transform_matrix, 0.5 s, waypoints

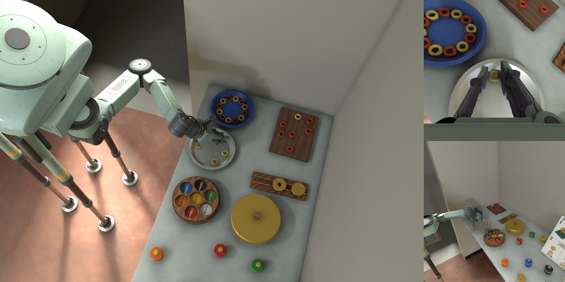R 645 245 39, 50 42 -75, 76 -63 16, 25. Base. Camera 883 -435 1473, -17 41 -90, 92 39 1
matrix: 0.409 0.760 0.505 0.645 0.653 -0.630 0.420 0.245 0.637 0.158 -0.754 0.039; gripper: 0.025
base: 0.000 0.000 0.000

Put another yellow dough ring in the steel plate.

matrix: 0.411 0.758 0.507 0.645 0.652 -0.633 0.417 0.245 0.637 0.159 -0.754 0.030
